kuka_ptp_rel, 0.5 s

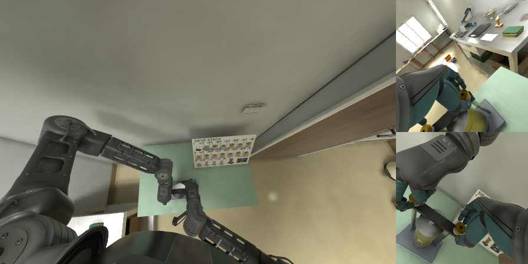R joints -10 23 -74 117 -34 -71 59, 170 44 1062, -1 0 -100, 93 36 -1, 35, tips 12 22 124, 24 72 125, 7 71 125, -10 41 62. L joints 62 46 -125 121 81 -58 -99, 128 168 1061, 0 -1 -100, 99 13 0, 29, tips 21 -26 124, 25 -72 125, 5 -69 124, -10 -43 55. Torso joints 709. Base. Head 14 69. Camera 214 14 1847, 35 9 -93, 25 -97 0

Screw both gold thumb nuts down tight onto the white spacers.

R: PTP_REL {A1 7.49, A2 5.68, A3 -3.71, A4 2.61, A5 11.66, A6 7.64, A7 -12.51}
R: GRIP(34.2)
R: SET_thumb({thumb_x 1.3, thumb_y 0.2, thumb_z 0.2})
R: SET_middle({middle_x 0.1, middle_y -0.8, middle_z 1.0})
R: SET_ring({ring_x 0.0, ring_y -0.6, ring_z 1.3})
L: PTP_REL {A1 -5.53, A2 13.07, A3 3.38, A4 3.34, A5 -3.88, A6 16.07, A7 18.16}
L: GRIP(33.6)
L: SET_thumb({thumb_x -3.7, thumb_y 2.6, thumb_z 1.0})
L: SET_index({index_x -0.3, index_y 1.8, index_z 0.0})
L: SET_middle({middle_x 1.2, middle_y -1.9, middle_z 1.0})
L: SET_ring({ring_x 0.0, ring_y 2.6, ring_z 9.1})
